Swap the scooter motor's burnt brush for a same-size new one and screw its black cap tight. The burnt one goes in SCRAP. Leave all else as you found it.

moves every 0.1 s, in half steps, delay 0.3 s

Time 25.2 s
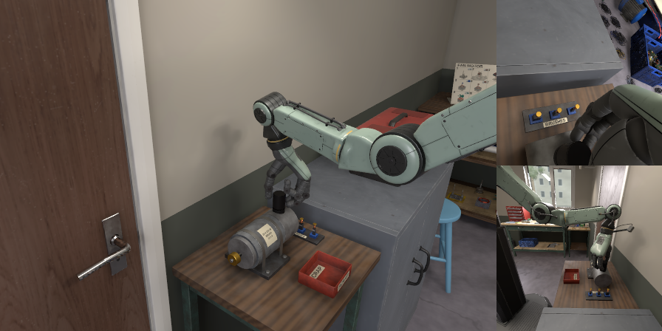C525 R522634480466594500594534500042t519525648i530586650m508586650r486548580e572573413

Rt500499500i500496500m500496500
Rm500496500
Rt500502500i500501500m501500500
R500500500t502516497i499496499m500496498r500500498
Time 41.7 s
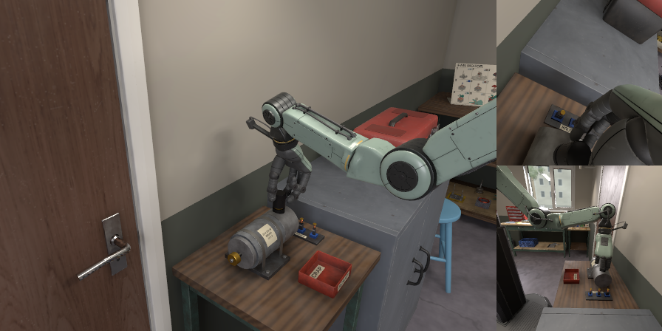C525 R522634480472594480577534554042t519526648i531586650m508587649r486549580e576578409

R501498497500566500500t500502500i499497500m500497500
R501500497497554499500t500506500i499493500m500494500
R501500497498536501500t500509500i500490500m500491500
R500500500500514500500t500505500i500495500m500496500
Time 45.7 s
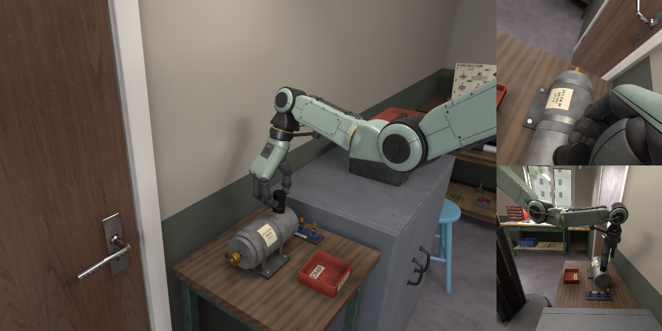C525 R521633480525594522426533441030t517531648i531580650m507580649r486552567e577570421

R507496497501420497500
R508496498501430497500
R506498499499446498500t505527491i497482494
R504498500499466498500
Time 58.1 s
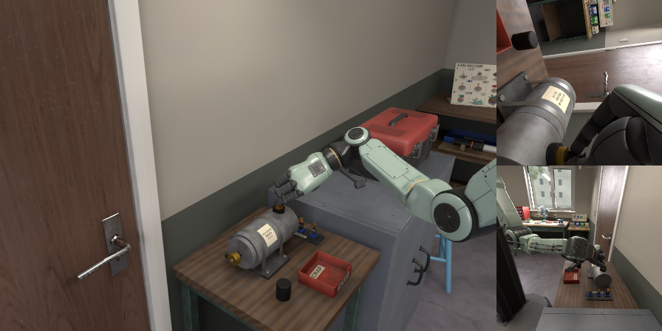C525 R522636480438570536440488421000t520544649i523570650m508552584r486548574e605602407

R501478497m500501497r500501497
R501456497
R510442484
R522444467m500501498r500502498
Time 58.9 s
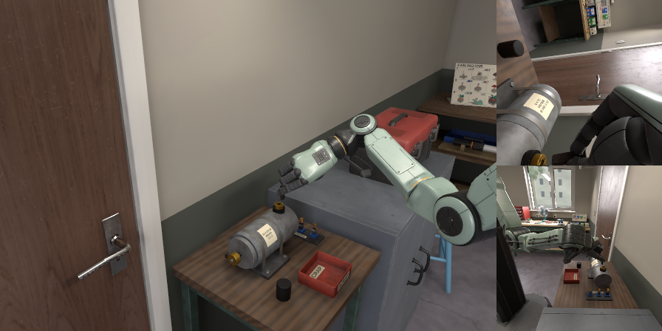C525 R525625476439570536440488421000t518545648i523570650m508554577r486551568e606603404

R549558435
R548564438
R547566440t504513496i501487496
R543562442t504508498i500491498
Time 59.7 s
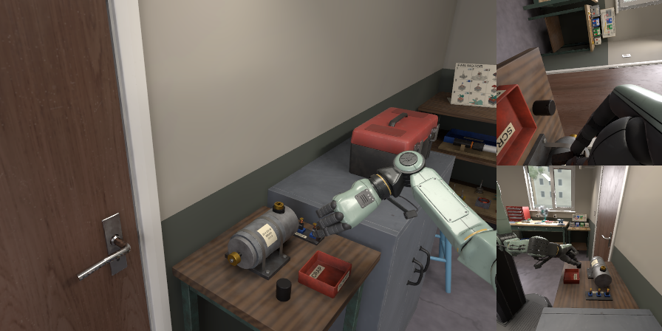C525 R546642447438570536441488420000t519545649i522570650m508554575r486552567e621615372

R503522496
Rt501507498i501492498
hold
hold
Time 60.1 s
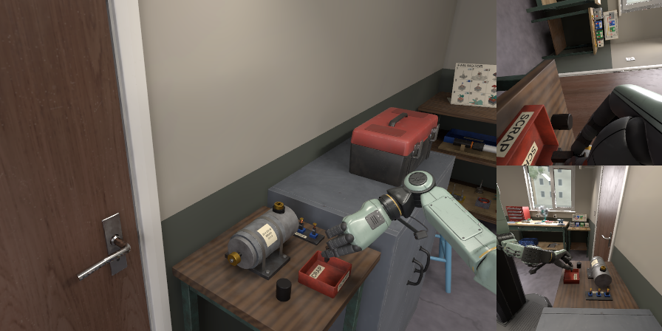C525 R551651441438570535441488420000t521544649i522570650m508554576r486551568e623616365

R498516501
R498532501
R500534500
R500532500
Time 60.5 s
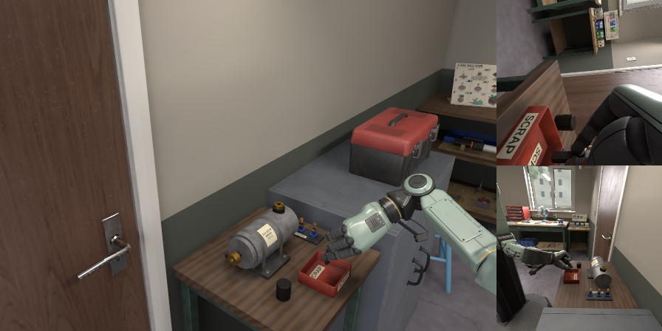C525 R551652441438570535441488420000t520544649i521570651m508554576r486551568e623616365

R500530500
R502526499t500505499i501494498
R500514500t500502499i500498499
R500504500t501500500i500501500
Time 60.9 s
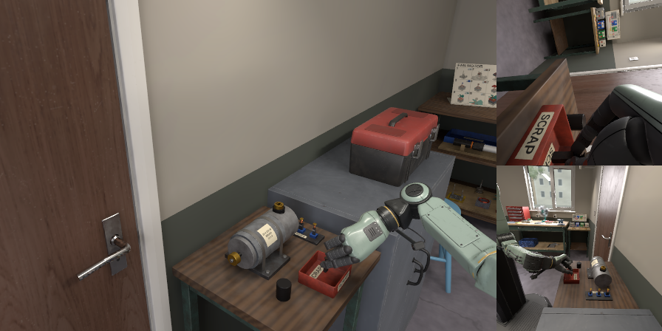C525 R551659441438570535441488420000t520544649i521570651m508554576r486551568e623616365

Rt501500500
Rt500499500i500501500
Ri500501500
Rt500497500i499503500
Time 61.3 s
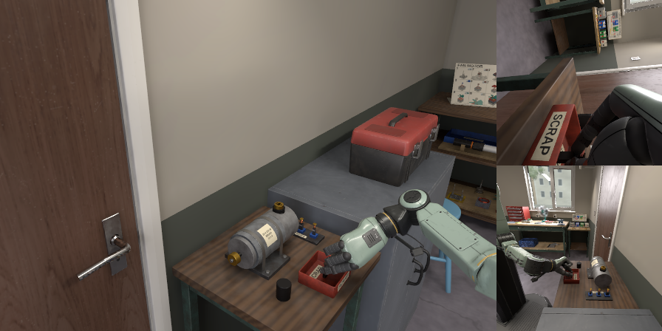C525 R551663441438570535441488420000t520543649i521571650m508554576r486551568e623616365

Rt500493500i499506500m500499503r500499503
Ri499504500m500500505r500499506
Rm500499508r500499506
Rt499499500m500500504r500499507
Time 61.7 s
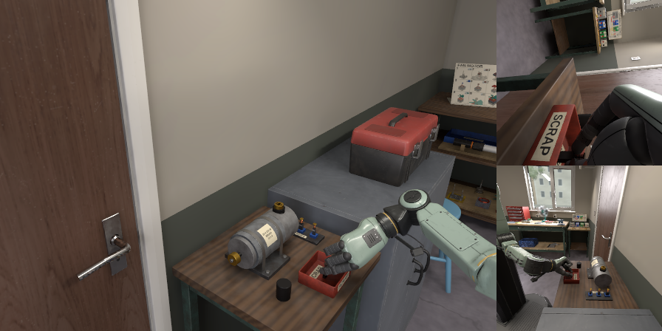C525 R551663441438570535441488420003t520542649i521573651m508554576r486551568e623616365

Rm500500503r500499506
Rm500500503r500499504
Rr500499502
Rm500500503
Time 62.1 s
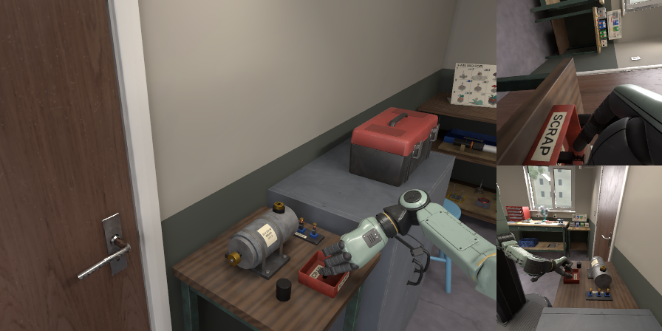C525 R551663441438570535441488420011t520535649i520577651m508553583r486550575e623616365

Rm500500503
hold
R500496500m500500502
R500476500
R500454500t500501500i500499500
R508440498
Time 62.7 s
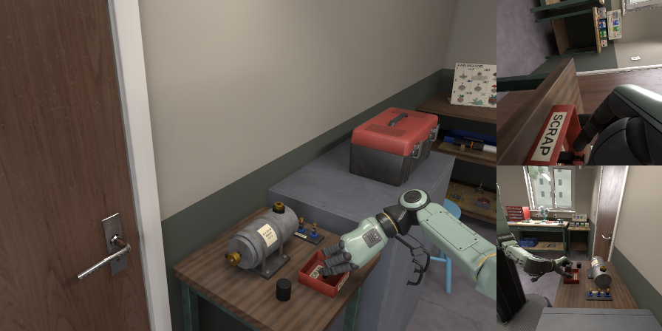C525 R551663441438570535441488420010t519535649i520577651m508553588r487548579e623616365

R515436504
R512448539498500501500
R503468576
R492484596
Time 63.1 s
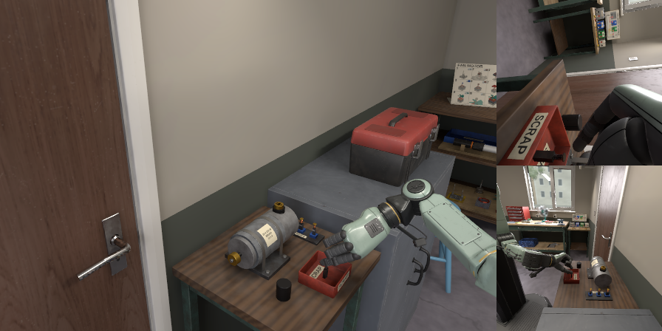C525 R551654441438570535441488420010t519536649i521576651m508553589r487548579e623616364

R486496602
R481502600
R477504597
R476508593502502499500
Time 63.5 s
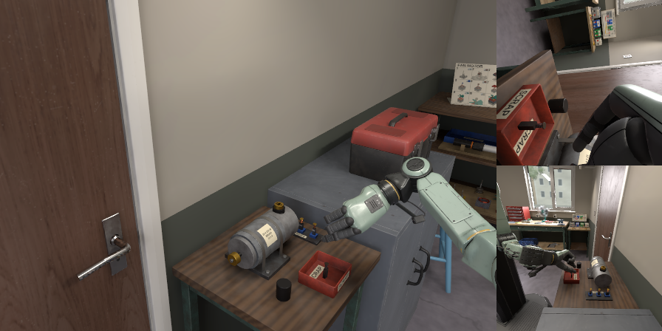C525 R552646455438570535441487420009t519536649i521576651m508553589r487548579e620614378

R472514591
R471518580
R473520564
R481526540
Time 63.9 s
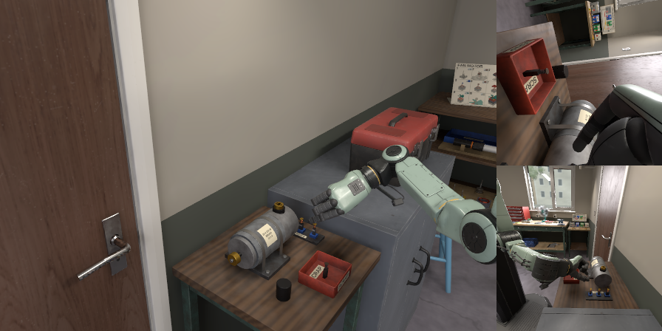C525 R547647477438570535441487420009t519536649i521576651m508553589r487548579e616607400

R491530518
R497522504
hold
hold
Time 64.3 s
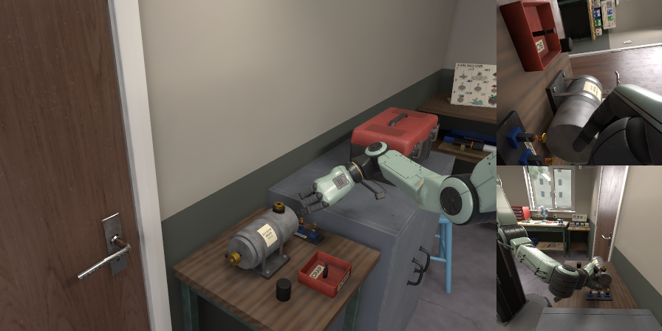C525 R542652491438570535441487421009t519536649i521576651m508553589r487548579e612597416

hold
R500518500
R500536500500502500500
R500538500
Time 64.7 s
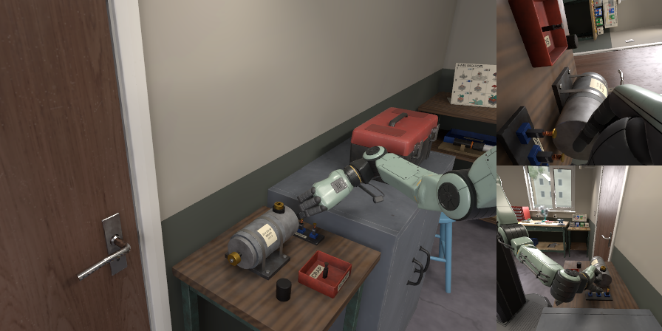C525 R541654492438570535440488421009t519536649i521576651m508553589r487548579e611596417

R500530500
R500516500
hold
hold
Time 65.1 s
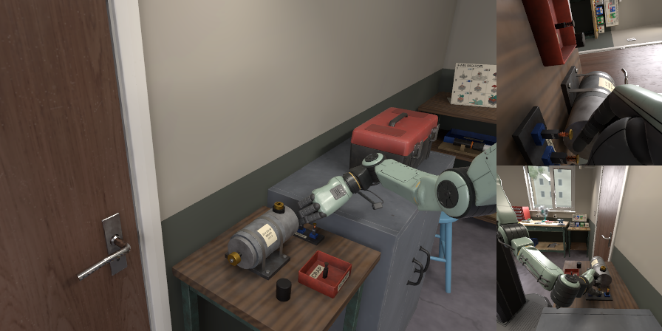C525 R541661492439570536440487421009t519536649i521576651m508553589r487548579e611595418

Rt500505500i501495500
Rt500506500i501493500
Rt500506500i501493500
Rt500506500i501493500
Rt500506500i501493500
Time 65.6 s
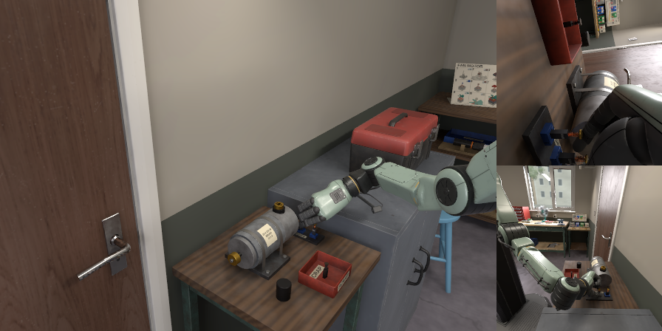C525 R541663492439570536440488421008t519537649i521575651m508553589r487548579e611595419

Rt500504499
Rt501506498i501492497
R500502500t501512496i502487495m500500496r500500497
Rt502517494i503484493r500500496
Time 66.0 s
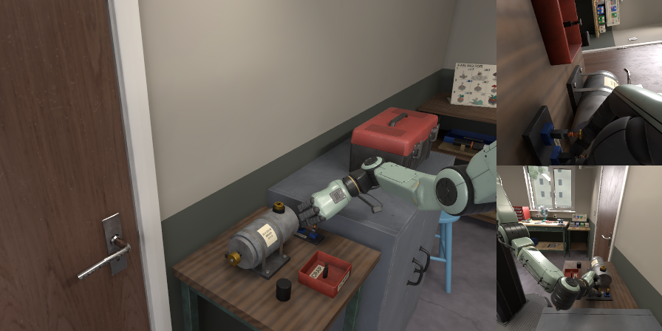C525 R541663492439570536440488421000t519544650i522568652m508553589r487548579e611595419

Rm500500496
Rt502517494i502483494m500500496r500500497
Ri502483494m500500496r500500497
Rm500500496r500500497
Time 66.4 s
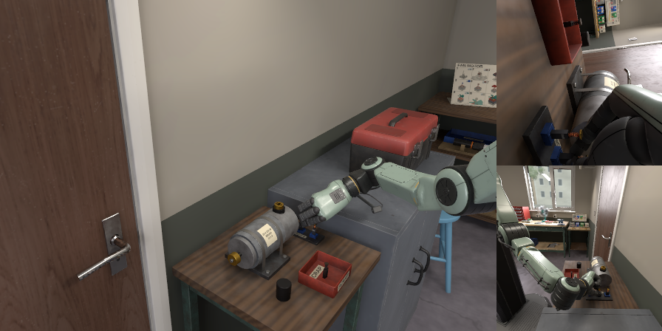C525 R541663492439570536440488421000t519544649i522566651m508553586r487548577e611595419

Rm500500496r500501497
Rr500501497
R500488500m500500497r500501497
R500466500
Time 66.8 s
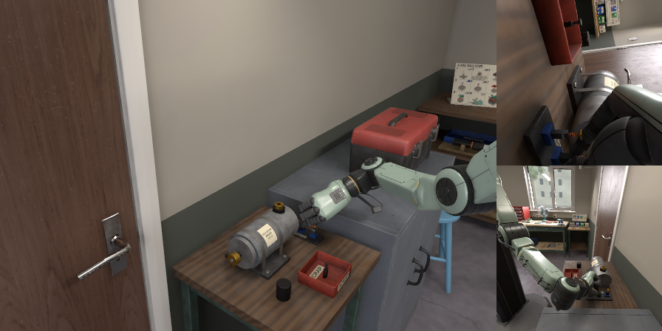C525 R541663492439570536440488421000t519545649i522566651m508553581r487548573e611595419

R499450498500504500500m500501497r500501498
R496442497500512500500
R493438494500518500500
R490434494501522502500t503516495r500502499
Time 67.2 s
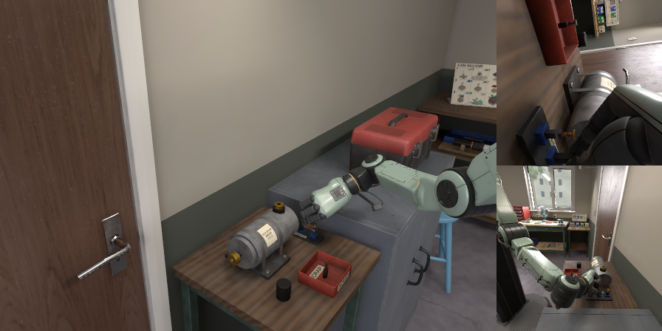C525 R541659492439570536440488421000t519545649i522566651m508553578r487549570e611596417

R489432492501526502500
R489432490500530500500
R483434488500536500500
R475438485501542502500
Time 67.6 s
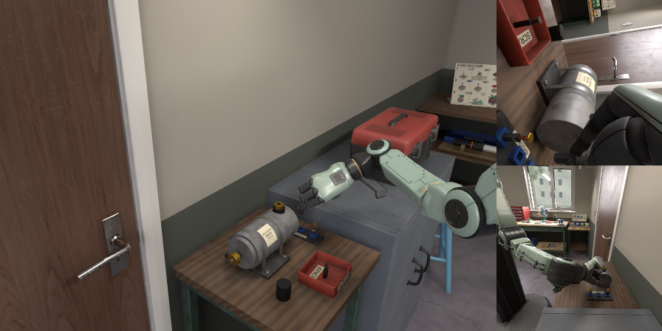C525 R540645491444571544430488430000t519545649i522566651m508554576r486551568e612602408

R469452481501548502500
R466466480501550502500
R466480480501548502500
R466492480500546500500
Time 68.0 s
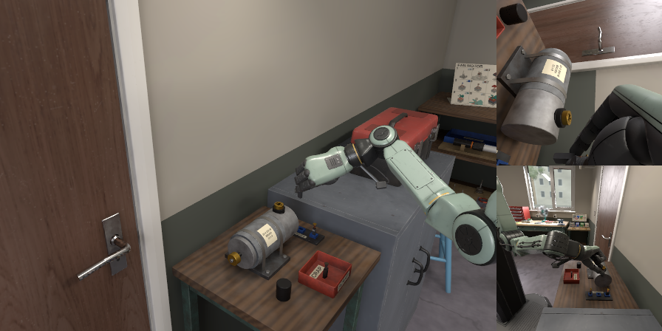C525 R537631489458571557413488451000t519545649i522566651m508554575r486552568e612608395

R469498481502544499500
R473500484503540501500
R473502486503538501500
R473502486500538500500
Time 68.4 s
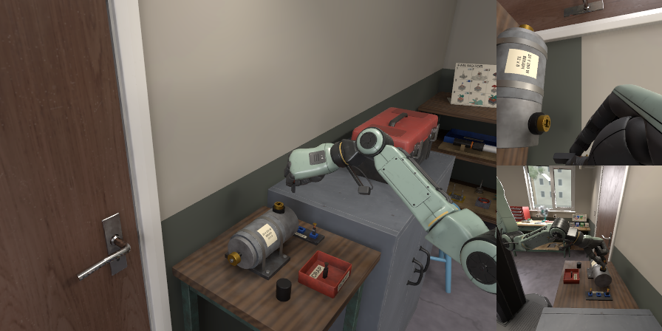C525 R531626485482571568402488487000t519545649i522566651m508554575r486552568e611612383

R474502488500538500500
R475502490500538500500
R476502491500542500500
R479500492500544500500
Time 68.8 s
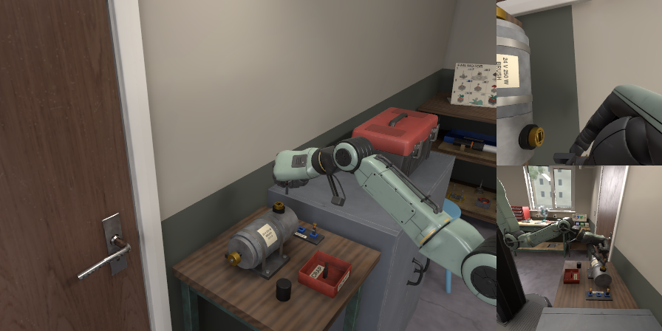C525 R526625482503571571402488517000t519545649i522566651m508554575r486552568e608612378

R484504494502540499500
R488512497501532497500
R493518499500518500500
R499522498500506500500
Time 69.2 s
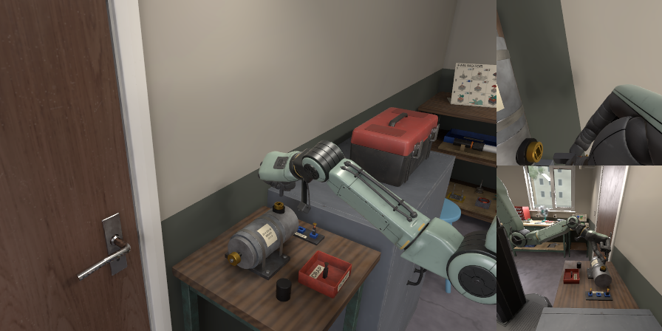C525 R522626480525571566412488547000t519545649i522566651m508554575r486552568e599611379

R502516499
hold
hold
R500500500
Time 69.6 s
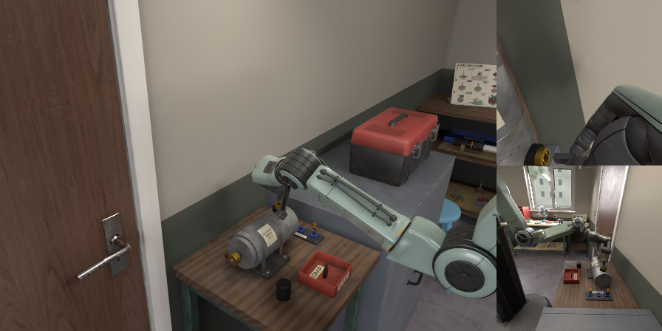C525 R520629479536570562421488560000t519545649i522566651m508554575r486552568e595609380

hold
R500504500502506504500
R500506500503510507500
R499508498
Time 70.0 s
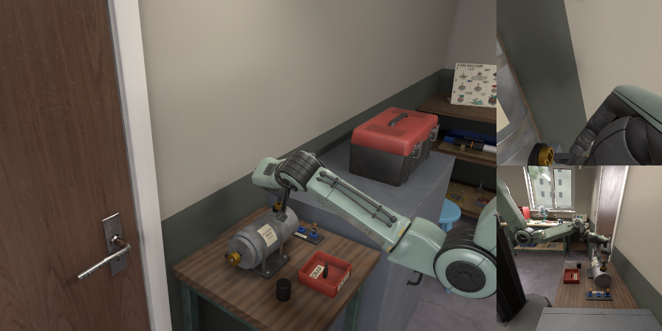C525 R520630479536570562421488560000t519545649i522566651m508554575r486552568e595609380

R499510498501502502500
R500508500t504517495
R500506500
R500504500
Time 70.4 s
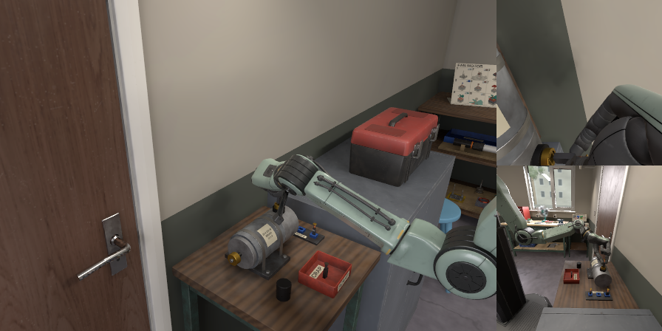C525 R520631479536570561424485563000t519545649i522566651m508554575r486552568e594609379

R500502500
hold
hold
R500506500
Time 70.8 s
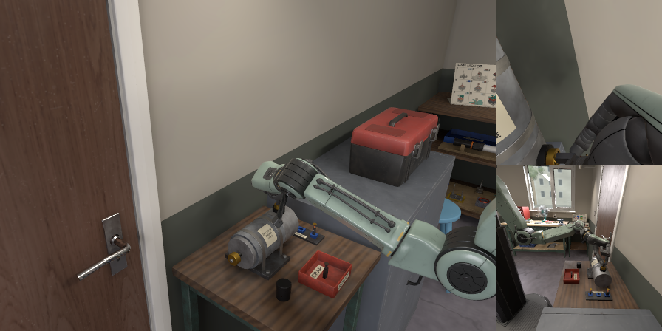C525 R520633479536570561424484563000t519545649i522566651m508554575r486552568e595609379

R500514500
R500516500
R500514500t503513496i502487496
R500508500t501504499i501496499
Rt500499500i500500499
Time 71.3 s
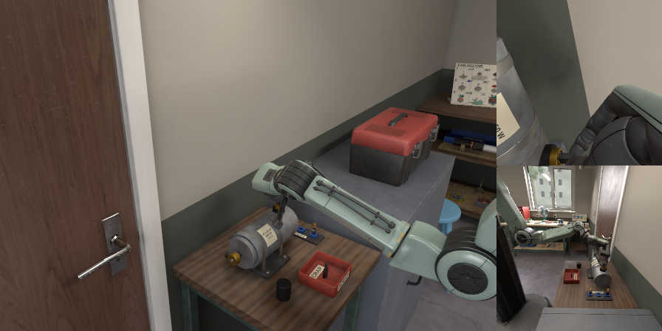C525 R520634479536570561424484563000t519545649i522566651m508554575r486552568e595609379

Ri500500499
Rt500499500i500501500
Ri500501500
Rt501497500i500503500
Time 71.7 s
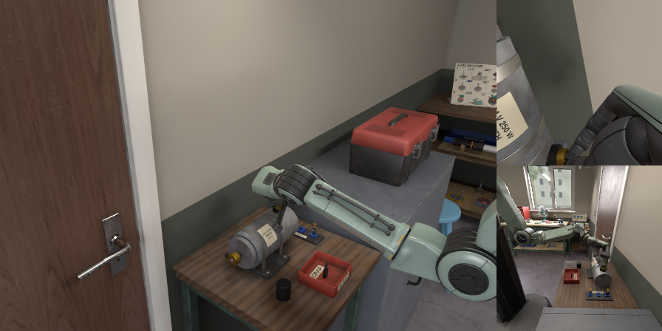C525 R520636479536570561424484563000t519544649i522567651m508554575r486552568e595609379

Rt501493499i499506499m500498503r500498503
Rt501490499i499509499m500499505r500497507
Rt501490499i499507500m500499509r500497508
Rt500496500i500503500m500500508r500499507
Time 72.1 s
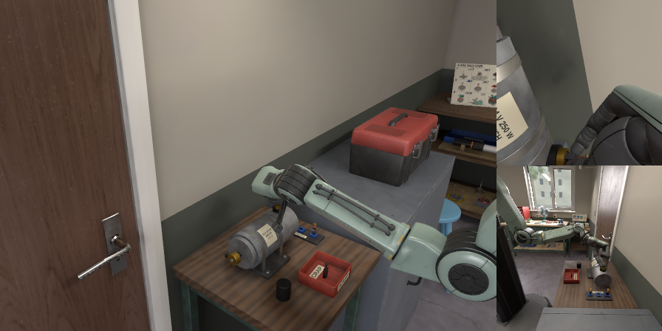C525 R520636479536570561424484563000t519543649i522569651m508554575r486552568e595609379

Rt500501500r500500505
Ri500499500
Rm499500503r500500502
hold
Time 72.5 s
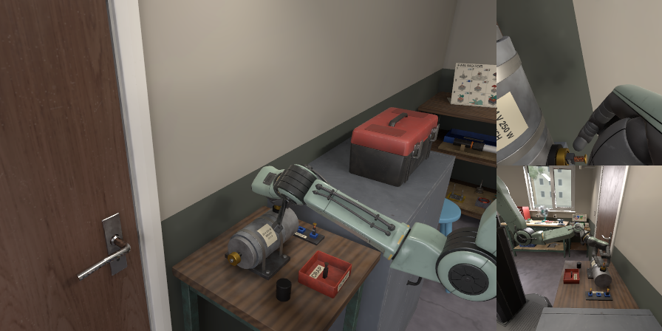C525 R520636479536570561424484563013t520532648i521577650m508552584r487549576e595609379

Rm500500503
hold
R500496500
R500476500
R500456500
R500450500
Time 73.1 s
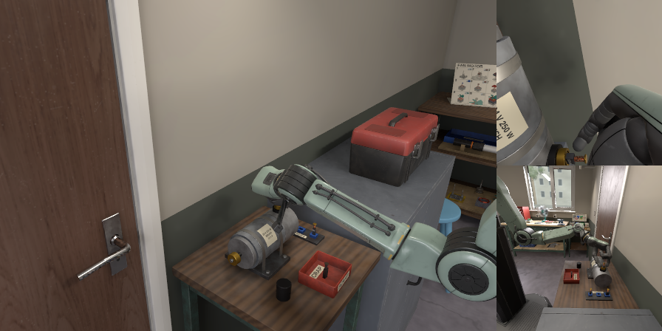C525 R520636479536570561424484563011t520535648i521577650m508552589r487549579e595609379

R500454500
R500472500
hold
hold
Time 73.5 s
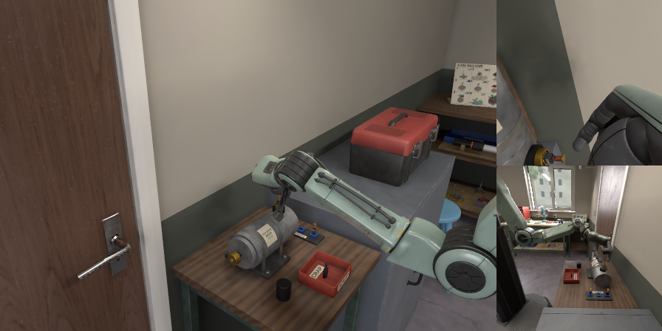C525 R520627479536570561424484563011t520535648i521577650m508552589r487549579e594609379

Ri500501500
Rt499496502i500507502m499500505
Rt499481503i501520503m498506526
Rt500469502i504535501m498532550
Rt500460498i509538498m500560552
Rt500470496i507527496m502559531
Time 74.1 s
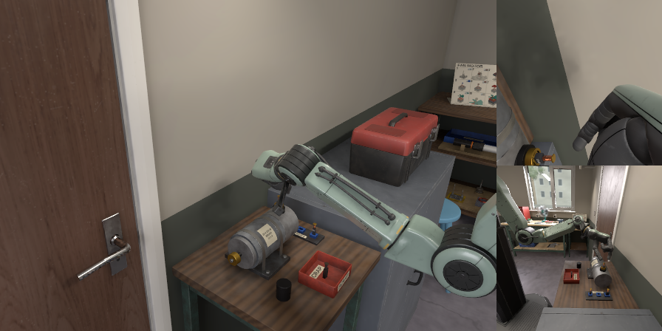C525 R520625479536570561424484563013t520534649i521579651m508552591r487549579e593609380

Ri505514497m501539510
Rm501520500
Ri501501500
hold
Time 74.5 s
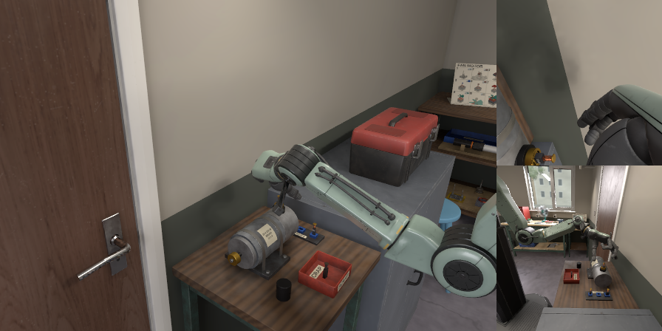C525 R520625479536570561424484563101t519493649i529621650m507606650r487549579e593609380

R501502497t500506501i500498501m500498500
R501508479491492500500t500509501i500495501m500494500
R503516459481482502500t500512501i500492501m500491500
R506524438471474505500t500511500i500491500m500490500
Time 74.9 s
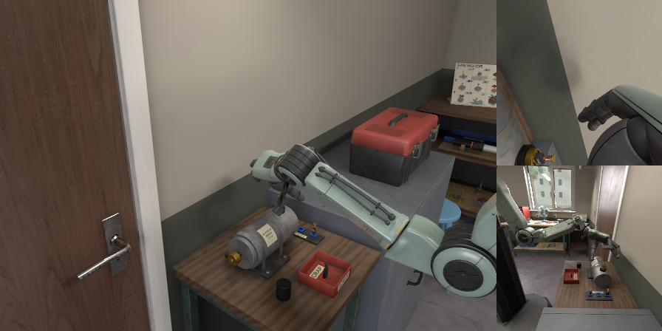C525 R520625479536570561424484563115t519488648i530625649m508625650r487549579e593609380

R506530424465468505500t500511500i501495498m500489500
R505534418462464505500t500510500m500489500
R505536416461464505500t500511500i500497499m500489500
R505538416459464506500t500511500i500494500m500489500
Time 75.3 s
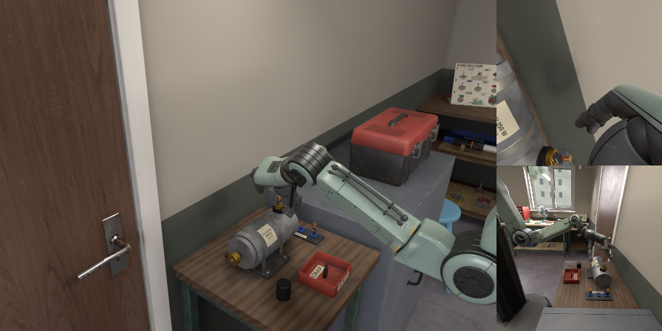C525 R521629470528579555417491555096t519501649i530614652m508616650r487549579e598611377

R505538416459464506500t500510500i500490500m500489500
R505538416461464505500t500502500i500489500m500490500
R504538419461464505500t500501500i500489500m500495500
R503538426462466505500t500501500i500495500m500497500
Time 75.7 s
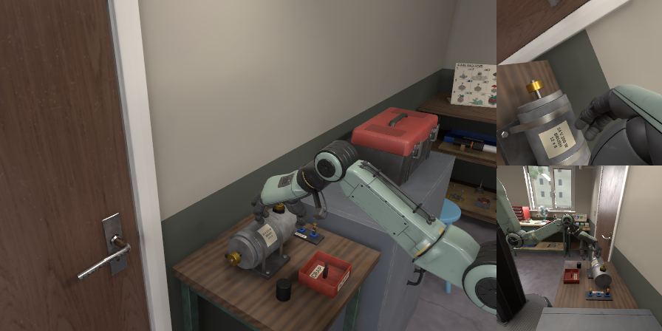C525 R521637451512593536405500531072t519514649i531609650m508602650r487549579e606613374

R501536437466472503500i500495500
R501540460478482501500t500499500i500499500
R501540484489492501500t501505499i500496499m500496499r500500499
R502526495t500502500i500497500m500499500r500499500
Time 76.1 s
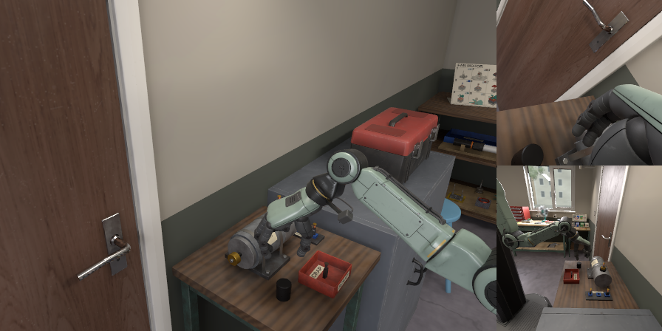C525 R521646432502599510400501504057t519518649i531596650m508593650r487549579e610614373

Rt500505500m500498500
Rt500499500m500502500r500500501
Rt500499500
R498502501t500499500i500499500m500501500
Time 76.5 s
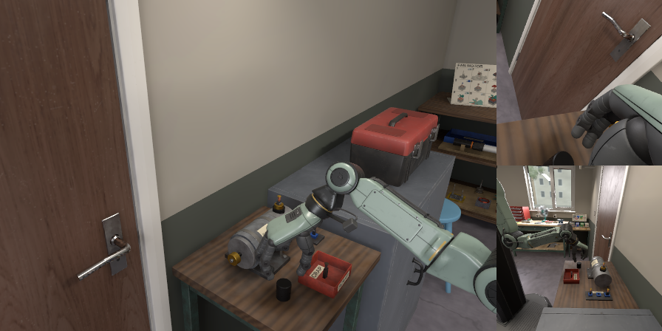C525 R522654426501600500400501495051t520521648i531592650m508590649r487549579e611614372

R498518501
R499534498t500501500i500498500m500499500
R501538497t500502500
R500534500t500507499i500496499m500497499r500500498
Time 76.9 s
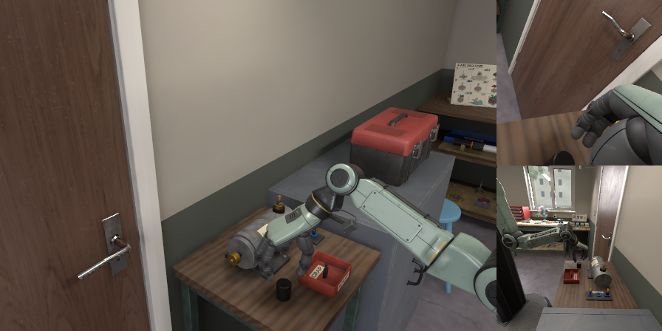C525 R521654426500600500400500496051t520521649i531591650m508592650r487549580e611614373

R500532500t500501500i500499500m500501500r500499500
R500530500t500504500i500498500m500498500r500500499
R500518500t500498501i500502501m500500501r500500501
Ri500501500
